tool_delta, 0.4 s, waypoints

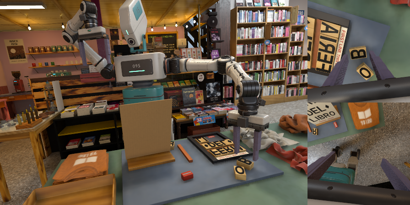R -295 -60 861, 0 100 0, -98 0 19, 128. L 338 354 578, 0 100 0, 59 0 -81, 59. Base. Camera 423, -2 20 98, 100 8 0

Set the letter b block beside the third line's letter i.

R500500500 L500498529500500500487 B500500500
